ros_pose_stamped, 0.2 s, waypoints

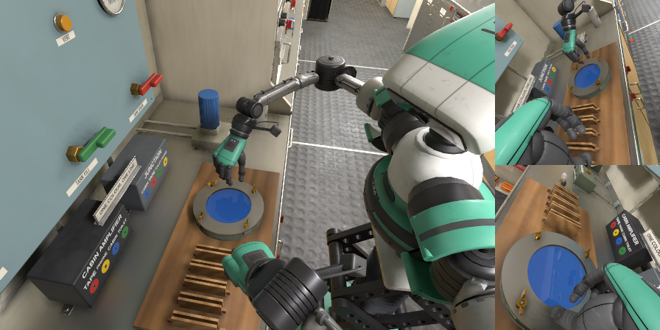R 478 -135 80, 0 -2 -100, 44 90 -1, 6, tips 39 31 123, 21 62 126, 6 43 74, -10 40 66, -21 39 59. L 364 254 220, 0 0 -100, -46 89 0, 25, tips 15 -27 124, 23 -67 126, 6 -68 125, -10 -40 66, -22 -39 59. Base. Camera 366 493 722, 8 -73 -68, -99 -14 4
right_pose: {position: {x: 0.4777, y: -0.1351, z: 0.0799}, orientation: {x: 0.224, y: 0.974, z: -0.008, w: 0.003}}
right_gripper: {position: 0.0062}
right_thumb: {thumb_x: 0.0389, thumb_y: 0.0315, thumb_z: 0.1233}
right_index: {index_x: 0.0209, index_y: 0.0622, index_z: 0.1257}
right_middle: {middle_x: 0.0060, middle_y: 0.0432, middle_z: 0.0739}
right_ring: {ring_x: -0.0096, ring_y: 0.0404, ring_z: 0.0657}
right_little: {little_x: -0.0210, little_y: 0.0393, little_z: 0.0594}
left_pose: {position: {x: 0.3638, y: 0.2541, z: 0.2198}, orientation: {x: 0.239, y: -0.971, z: 0.000, w: 0.002}}
left_gripper: {position: 0.0254}
left_thumb: {thumb_x: 0.0151, thumb_y: -0.0269, thumb_z: 0.1239}
left_index: {index_x: 0.0232, index_y: -0.0668, index_z: 0.1255}
left_middle: {middle_x: 0.0062, middle_y: -0.0677, middle_z: 0.1255}
left_ring: {ring_x: -0.0100, ring_y: -0.0399, ring_z: 0.0657}
left_little: {little_x: -0.0216, little_y: -0.0390, little_z: 0.0593}
base: {forward: 0.0000, left: 0.0000, turn_left: 0.000}

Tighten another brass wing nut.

right_pose: {position: {x: 0.4441, y: -0.1361, z: 0.0805}, orientation: {x: 0.408, y: 0.913, z: -0.005, w: 0.002}}
right_thumb: {thumb_x: 0.0395, thumb_y: 0.0319, thumb_z: 0.1235}
right_index: {index_x: 0.0204, index_y: 0.0622, index_z: 0.1257}
right_middle: {middle_x: 0.0057, middle_y: 0.0435, middle_z: 0.0738}
right_ring: {ring_x: -0.0097, ring_y: 0.0404, ring_z: 0.0656}
right_little: {little_x: -0.0207, little_y: 0.0393, little_z: 0.0594}
left_pose: {position: {x: 0.3641, y: 0.2542, z: 0.2198}, orientation: {x: 0.239, y: -0.971, z: 0.000, w: 0.001}}
left_gripper: {position: 0.0253}
left_thumb: {thumb_x: 0.0152, thumb_y: -0.0268, thumb_z: 0.1239}
left_index: {index_x: 0.0236, index_y: -0.0670, index_z: 0.1253}
left_middle: {middle_x: 0.0062, middle_y: -0.0678, middle_z: 0.1253}
left_ring: {ring_x: -0.0101, ring_y: -0.0408, ring_z: 0.0651}
left_little: {little_x: -0.0213, little_y: -0.0390, little_z: 0.0594}
base: {forward: 0.0002, left: 0.0001, turn_left: 0.000}
